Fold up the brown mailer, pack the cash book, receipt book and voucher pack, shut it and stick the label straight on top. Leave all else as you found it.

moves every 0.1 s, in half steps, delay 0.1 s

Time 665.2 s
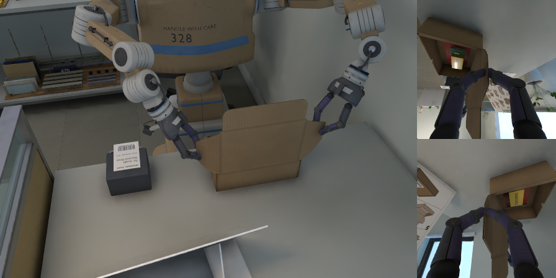C543 R491673418553584487524500597000t500492645i500505645e419607473 L574667435457584467561500420000t500506645i500493646e602605517

R499498539500536500500 L483496533500464500500
R507496545500542500500 L474494532500458500500
R514496546499546498500 L463496532500454500500
R525496546498548496500 L456496529498452501500
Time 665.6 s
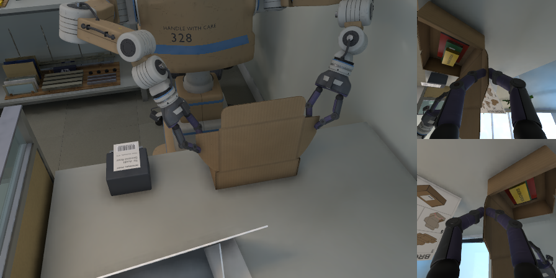C543 R491673425547584474548501588000t500492645i500504645e412606473 L571667441467584457579500439000t500506645i500494645e609606524

R533498543498548496500 L452498526499452503500e491490495
R536500539498546494500 L451498522501454502500
R536504535495542493500 L453500517500460500500
R530508531491534493500 L457504516498468501500
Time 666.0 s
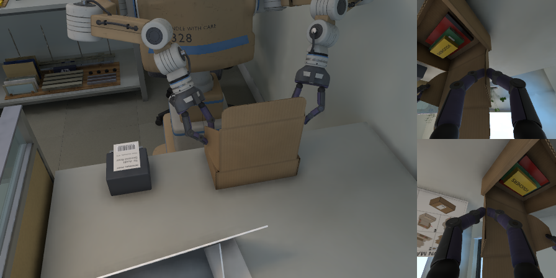C543 R497673432538582457575500566000t500492644i500505645e417605474 L563667445483584448595500469000t500506645i500494646e609605525

R523514530485524491500 L462510518498476501500
R515522531479512487500e518518497 L469518526498486501500
R506528530476504484500e502522495 L475524530496496502500
R500534530473500481500 L481530534
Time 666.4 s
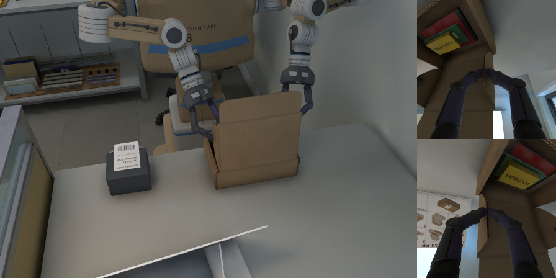C543 R501676437537573442584501554000t500493644i500505646e425607474 L558670450492582444599500485000t500506644i500493646e605603520

R498536527473498481500 L485534532498502501500
R496536521476498484500t500526484i500460467 L489534526498502501500t500473483
R494534518477498486500 L492532523498504501500
R495530515479498487500 L494528518
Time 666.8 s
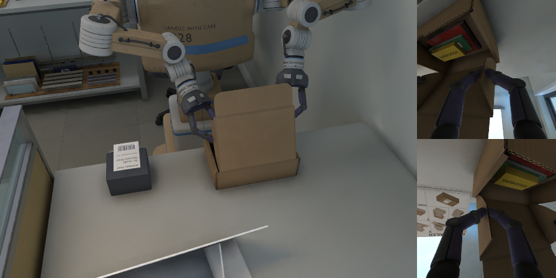C543 R500682442545555430584500554000t500493643i500506646e424614472 L556676455491580441599500485000t500505644i500493646e608607521

R492524512485498491500 L495524515500502500500i500542467
R493512509491500495500 L497512510
R496506506t500525485
Ri500459466
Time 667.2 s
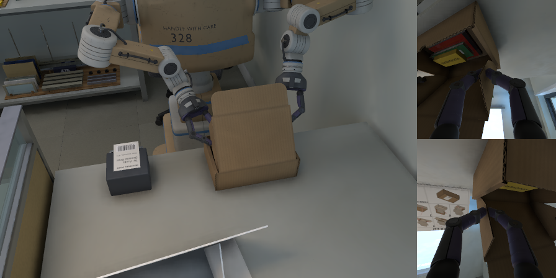C543 R499685443548544424585500553000t500493643i500506646e422621471 L556680457491579440599500485000t500505644i500492646e609610522

L495500504
Lt500480489i500534477
Lt500493497i500513494
L496498502t500501500i500499500
Lt500503500i500497500
L497494503t500504500i500496500
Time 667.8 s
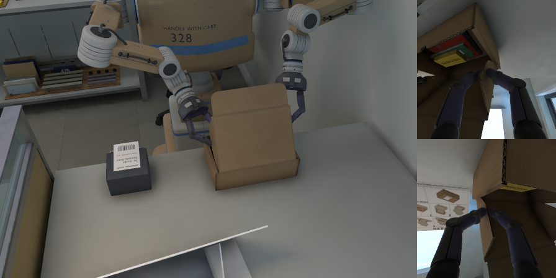C543 R499686443548544424584500554000t500493643i500506646e422621471 L556680458490580440599500484000t500507645i500490647e609610522

L499482513t500518500i500483499
R500500504503498501500 L504468524499502498500t500528500i500479499
Rt500524486i500458465 L518462534504510494500t500519501i500484500
R500500504502498504500 L536464535511522489500t500507501
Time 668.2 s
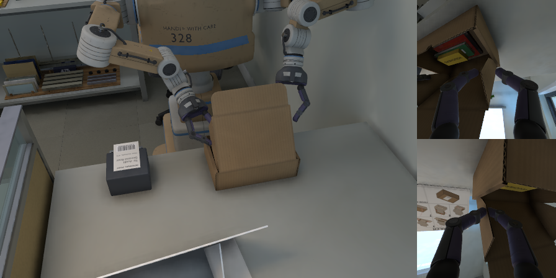C543 R499685443549545425584499554000t500493643i500506646e422621471 L557676461490580441599499483039t500530645i500474646e610608524

L553466528522540480500t500499501
L560466519528556473500e510476530
R499500503 L545454505530562473500e483450505
L525436492529564475500e451422481
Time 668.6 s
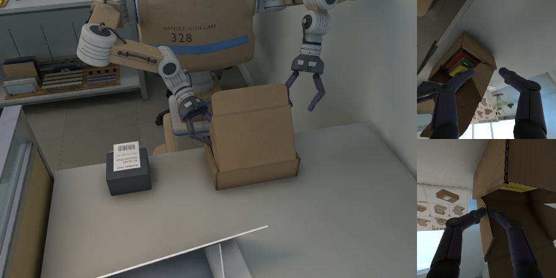C543 R499685443548545425584500554000t500493643i500505646e422621471 L568669466487590458587490452045t500531646i500470647e615604533

L499414477528562478500e413398462
L481404469524558479500e384398450
L460412465518556486500e376424445
R499500503503498501500 L443432465514552497500
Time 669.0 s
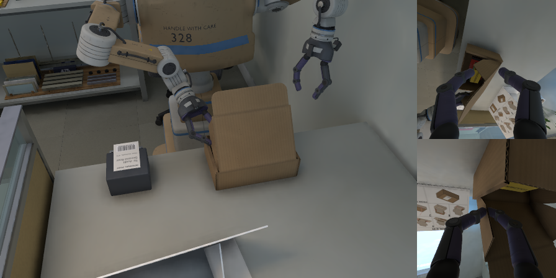C543 R499685443548545425584500554000t500493643i500505646e422620471 L568652461487597481556491418045t500531646i500470647e599585527

L425452464507548508500
L409468464504542516500
Ri500458464 L398484468500532522500
L395494472495520526500
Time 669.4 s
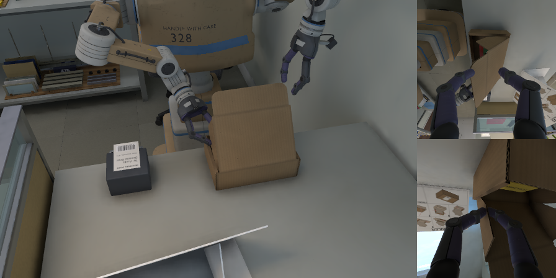C543 R499685443549546426584500555000t500493643i500505646e421620471 L550643454477597493526499403045t500531646i500470647e577579517

L398502479494508528500
L397506480493502531500
R501498502501498502500 L397512482493498531500
L406518482492498529500
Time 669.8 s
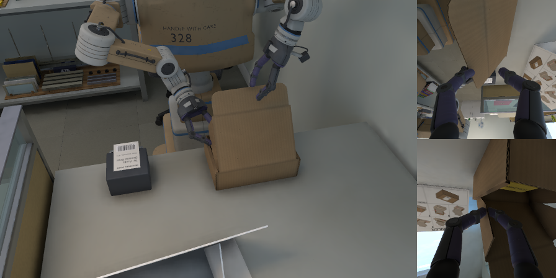C543 R499685443549546426583500555000t500493643i500505646e421620471 L528644449458590492519500402045t500531646i500470647e573585511

L420524485495498519500
L442528489i500499500
R499498503 L465526504i500498500
Rt500523487i500458463 L485522517
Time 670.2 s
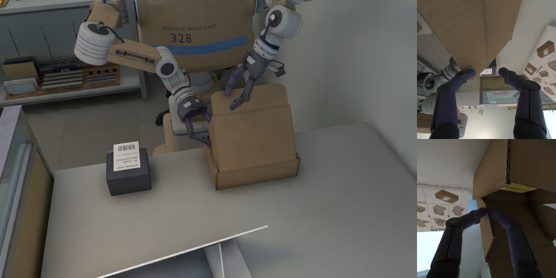C543 R499686443549546426583500556000t500493643i500506646e421619471 L512649445449585490519500402043t500531646i500472646e572593506

L495522524i500495501
L496530523
R501494502 L499536518i500493502
L499538513497498499500i500493502
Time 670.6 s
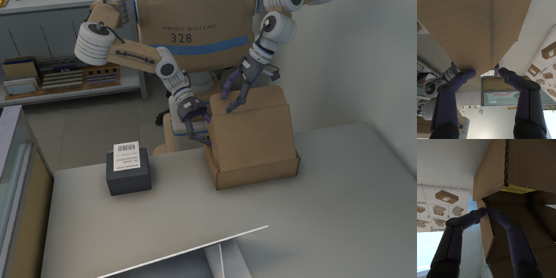C543 R499686443549546426583500556000t500493644i500505646e421619471 L511654449448585490520500402042t500531646i500473645e576596505

L499538513488498498500i500492502
R500496504499500498500 L499536513479500496500i500492502
L500530511467500492500i500491502
L502526506462498492500i500491502
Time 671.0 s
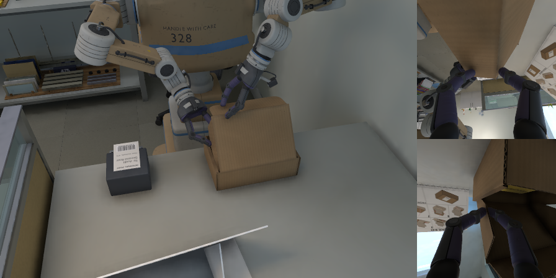C543 R499686443549545426583500555000t500493644i500505646e421620471 L510661451450584481519490402045t500531646i500470646e582601505

R500496504i500457462 L503524501470498495500
R500498504 L503524497484498498500i500496501
R500500504 L504528490502498499500t500495499i500506499
R500500504e507490501 L505528485517498504500t500488497i500518496
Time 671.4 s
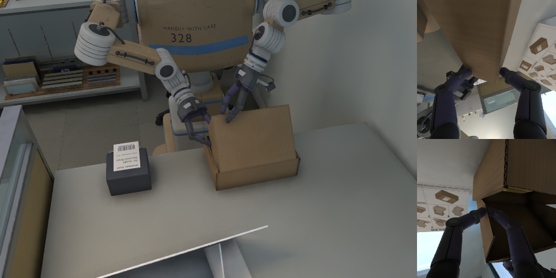C543 R499686443550545426583500555000t500493644i500505646e421620471 L511666450452581467519473406052t500533646i500464647e587604507

Re505492502 L506524482524498505500t500480494i500530491
L507520484526498505500t500483495i500527492
R499496503 L506522489525498503500t500492499i500512497
R499496503 L507524495520498502500t500502502i500499501
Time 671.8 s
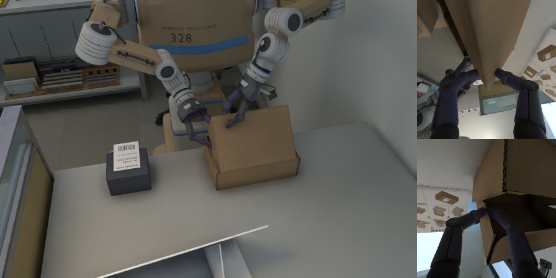C543 R499687443550545426583500556000t500493644i500505646e422619471 L511669446449584480520489403026t500521642i500478644e583606504

L506522500513498501500t500505502i500497501
L505516502t500503502
Lt500500501
Lt500500501i500501500
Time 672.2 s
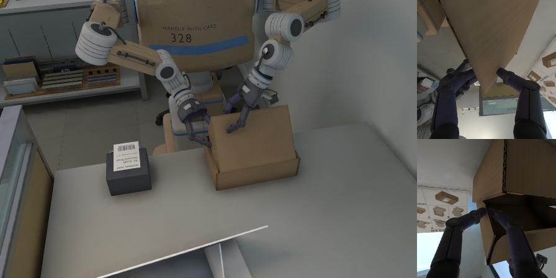C543 R499688443550545426583500556000t500493644i500505646e422619471 L511671445448584486520496402039t500527645i500472645e579607502

Rt500523488i500457461 Lt500501501i500500501
Li500499501
R501492502 Lt500501501i500499501
hold
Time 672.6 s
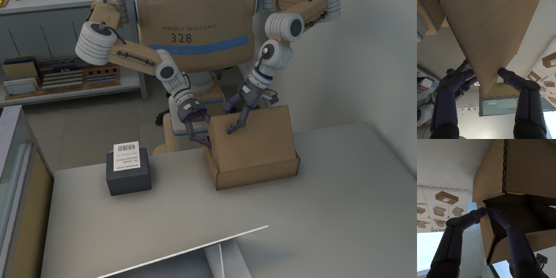C543 R499688443550545426583500556000t500493644i500505646e422619471 L512671446448584486520496402044t500529645i500469646e579607502

R501492502 Li500501500
Lt500498499i500504499
Lt500496499i500508499
Lt500494499i500509499
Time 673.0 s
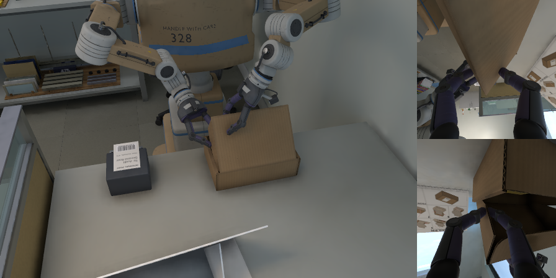C543 R499687443550545426583500555000t500493644i500505646e422619471 L512671445448585486520496402047t500531645i500468646e579607502

Rt500512494i500474483 Li500508499
R502492504t500499500i500499500
R502490504t500498500i500502500
Rt500496500i500504500
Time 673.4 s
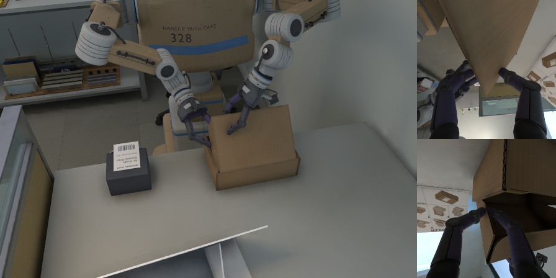C543 R499687443550545426583500556000t500491645i500507647e422619471 L511671445449585486520496402045t500530645i500469646e579607502

R497498508t500490500i500512499
R492504518t500487501i500513500
R481508523503502501500t500493501i500509500 L502508506497498499500
R465508521506508504500 L501514513490498497500t500497500i500506499
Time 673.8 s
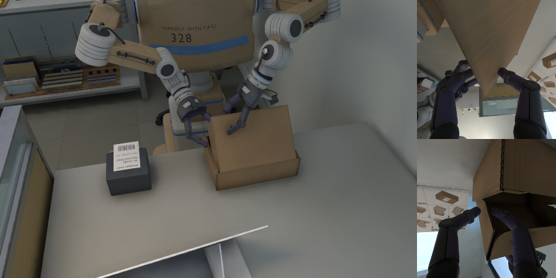C543 R497687446549546426583499555024t500479645i500519646e421622471 L511672446449585485520495402044t500529645i500468646e580607502

R450498505511514506500 L499520518483498496500t500498500i500505499
R440486481516520508500e487496499 L498526520478500494500t500499500i500504499
R436472455520526511500e491432504 L499534524474500494500i500503500
R443458435521528513500i500488498e484408509 L502544527471498492500t500493499i500505500
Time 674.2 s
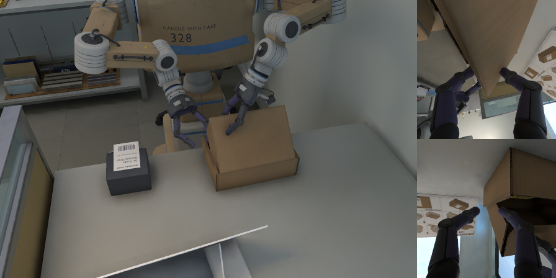C543 R487687445540556427588499547038t500479646i500534649e418626470 L510674448451583473519480404050t500536646i500469646e584609504

R454442426519526509500i500480496 L503548529474498494500i500507499
R467426425515524505500i500477495 L500548530475498493500
R478428440512514504500i500493498 L498532516476498495500t500488499i500509498
R485420448i500501500 L500528515481500495500
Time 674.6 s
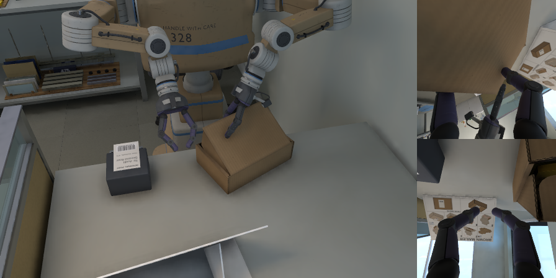C543 R478676430524567430595500532020t500479646i500516645e413611472 L510683452455577455518459411051t500536646i500468647e590614505

R492434464i500505501 L503518512486498497500
R498466484500502500500 L504508509
hold
hold
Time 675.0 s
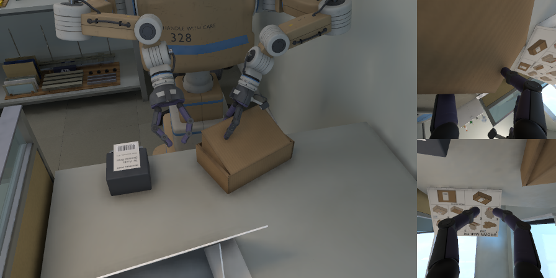C543 R477666423522568431595500531024t500479646i500519646e410605474 L510686453457574449517451415049t500535646i500469646e591617505

hold
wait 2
R502500504
hold
hold
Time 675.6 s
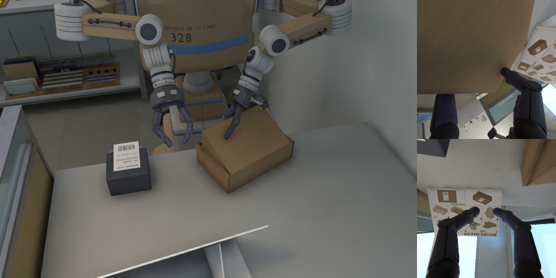C543 R477667423522568430595500530024t500479646i500520646e410605474 L510686453456574449517451415049t500535646i500469646e591617505

hold
R498476490 L502492510514500503500
R497456482 L502488514526500506500
R497464488 L501490517533498506500
R498484496 L500496515535498507500
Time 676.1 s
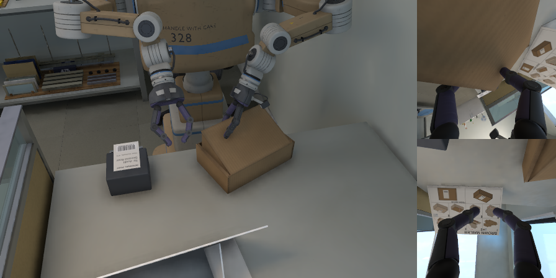C543 R477663421522568430595500530024t500479646i500520646e410603474 L510685454455577456518459411047t500534646i500470646e591616505

L499502513533500508500
R501498502 L499506513533502506500i500505499
L497510514531500507500t500491498i500506499
L497516514531500507500t500492499i500504500
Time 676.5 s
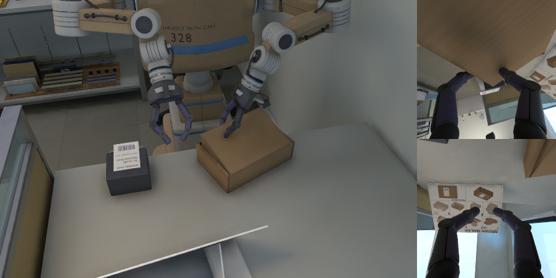C543 R476661420522568430595500530024t500479646i500520646e409603475 L509685458451584477520486403039t500530646i500474645e588616504

L498520512526500506500t500498500i500500501
L499522507523500504500t500506501i500492501
L500518504517500504500t500507501i500492501
L499508503509500501500t500507501
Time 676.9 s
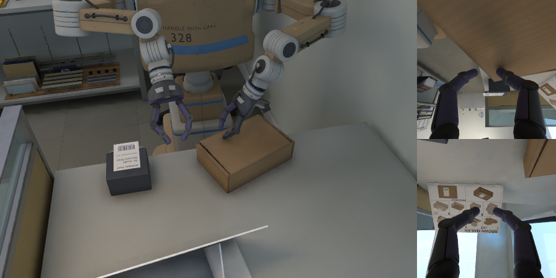C543 R477661420522568430595500530024t500479646i500520646e409603475 L509689459447585492520503402036t500528645i500475646e586618502

Lt500506501
hold
L501498502t500506501
hold
L500498500
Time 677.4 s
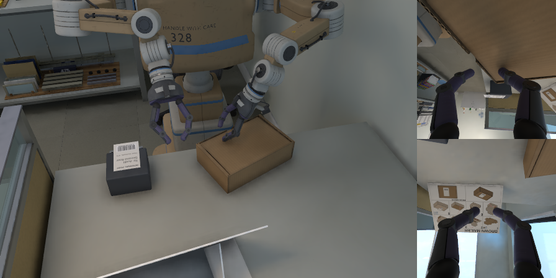C543 R476661420522568430595500530024t500479646i500520646e409603475 L509690460447585495520507402045t500531646i500469646e585619502

hold
hold
L501502497501500502500t500504501
L502506495503500501500
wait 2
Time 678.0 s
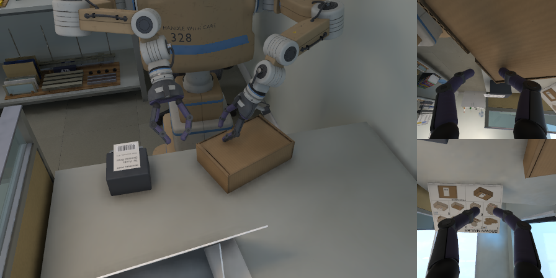C543 R476661420522568430595500530024t500479646i500520646e409603475 L509690460446584496520508402045t500531646i500469646e584619502

hold
R501496502 Lt500506502
hold
Lt500507502
R501496502
Lt500508502
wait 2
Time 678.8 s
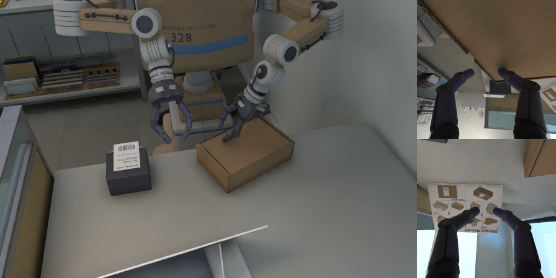C543 R477661420522568430595500530024t500479646i500520646e410603475 L509690459446584496520508402044t500530646i500469646e584619502

L499484503t500497501i500511500
L499460507t500496500
L491442521t500493499i500505500
L485438538t500493499i500504500
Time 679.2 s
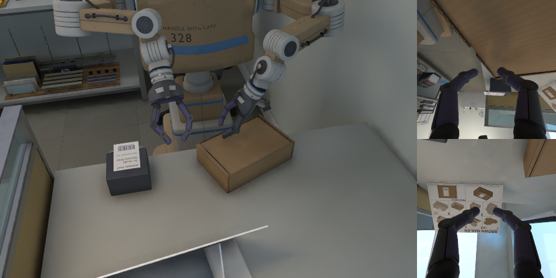C543 R477661420522568431595500530024t500479646i500520646e410603475 L509685460447585496520508402033t500527647i500478647e584617502

L478444557t500494500
L473456567t500496499i500507498
L475468566t500489496i500519493
L480476556t500499500i500499500
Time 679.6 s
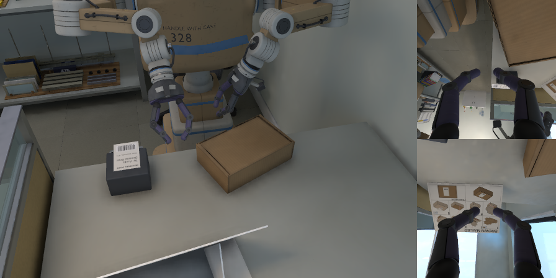C543 R477661420522568430595500530024t500479646i500520646e410602475 L504674474447585496520508402015t500518645i500486644e588611505

L488486533
Lt500505502
hold
hold
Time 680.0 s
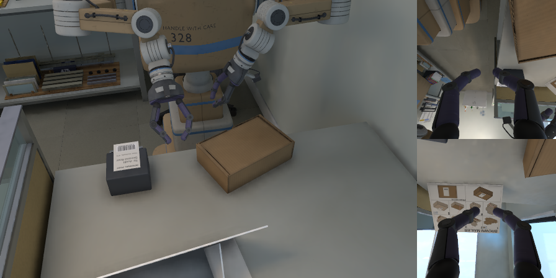C543 R477661420522568430595500530024t500479646i500520646e410602475 L502673477447585496520508402023t500520646i500481646e588611505

L500498504
hold
B500496504
B499485517
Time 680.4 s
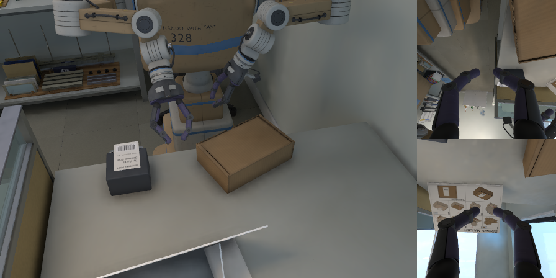C543 R477661420522568430595500531024t500479646i500520646e410602475 L502673478447585496520508402024t500521646i500480646e588611505

B499471535
B499458550
B500449560
B500447564
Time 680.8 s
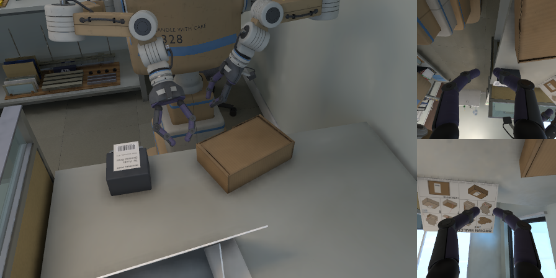C543 R480661417532568434590500543024t500479646i500520646e406603462 L497673478448585489533508406024t500521646i500480646e578611516

B500448563
B499455554
B499466540
B499483520
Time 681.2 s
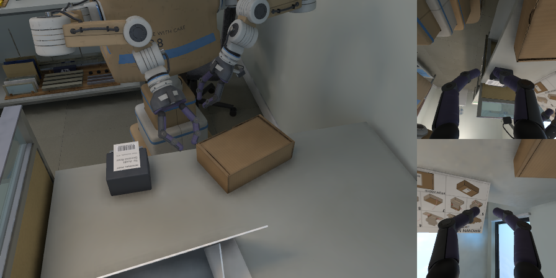C543 R484661415541568440583500556024t500479646i500520646e405602450 L492673477450585482547508412024t500521646i500480646e569611527

hold
hold
hold
hold
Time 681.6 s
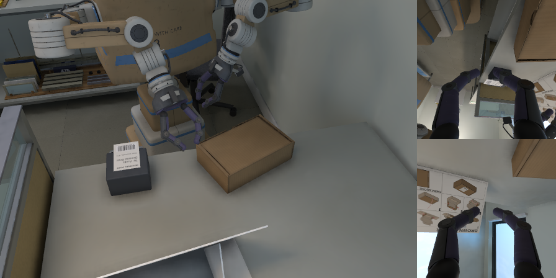C543 R486661415542568440582500558024t500479646i500520646e405602447 L492673477450584480549509413024t500521646i500480646e566611530

hold
hold
hold
Rt500504500i500496500 L478506494484510504500
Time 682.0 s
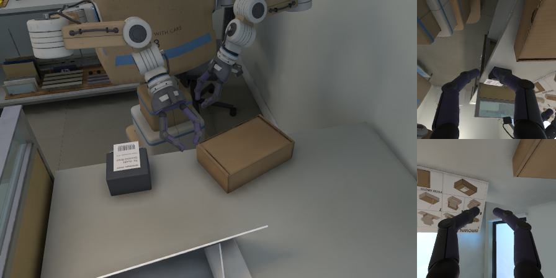C543 R485661415542568440582500558024t500479646i500520646e405602447 L492673477450585481548508413024t500521646i500480646e566611529

L453516485468520507500
Rt500504500i500496500 L433522480454526508500
Rt500504500i500496500 L421526476441530509500
Rt500504500i500496500 L416528474434532508500
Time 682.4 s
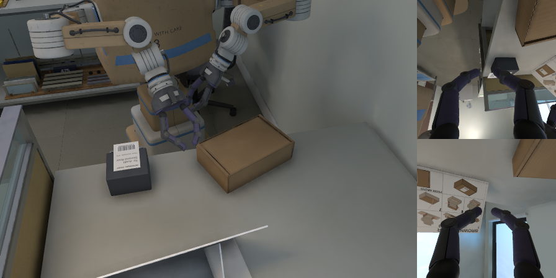C543 R485661415542568440582500558016t500484646i500516646e405602447 L481677473443576469535488407024t500521646i500480646e566617528

Rt500504500i500496500 L418528475433530506500
Rt500504500i500496500 L421528476431526505500
Rt500504500i500496500 L424528477427524502500e478604498
Rt500504500i500496500 L430530477426520500500e472606505
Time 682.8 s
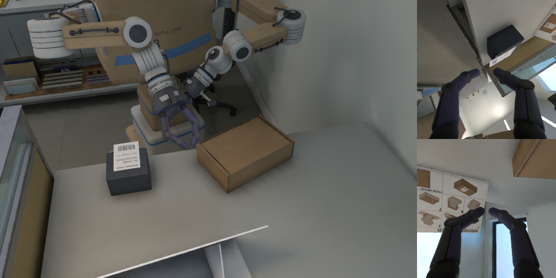C543 R485661415542568440582500558006t500489646i500511646e405602447 L464683467431554451516446418024t500521646i500480646e563635525

Rt500504500i500496500 L434530477426516498500
Rt500504500i500496500 L442528479425510496500
Ri500496500 L449528480427506495500
Rt500507497i500489495 L461524484436504496500
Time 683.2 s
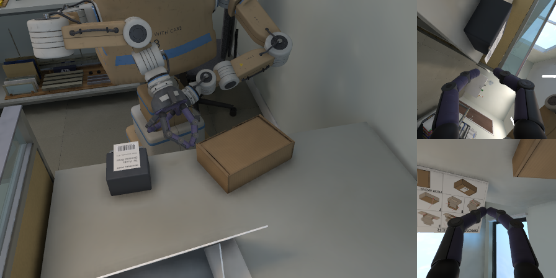C543 R485661415542568440582500558000t500493646i500508647e405602447 L450688462426526439506411454024t500521646i500480646e555656526

Rt500511495i500483492 L471518488448502495500
Rt500504498i500494497 L484508493469500498500
Rt500503499i500496498
Rt500502499
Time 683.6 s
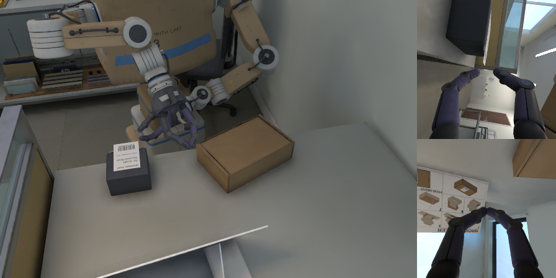C543 R485661415542568440582500558000t500494646i500506646e405602447 L445691459425509435503402483024t500521646i500480646e546668528

Ri500496498
hold
hold
R499498503 L501498502
Rt500502499 L503498501
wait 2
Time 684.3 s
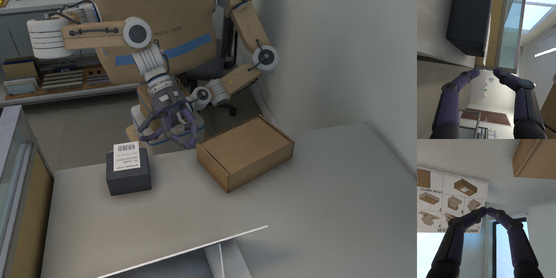C543 R485661415542568440582500558000t500494646i500507646e405603447 L445692459425509434504402483024t500521646i500480646e546669528

hold
L485504489
L468508474
L459510467500498500500
L461508468
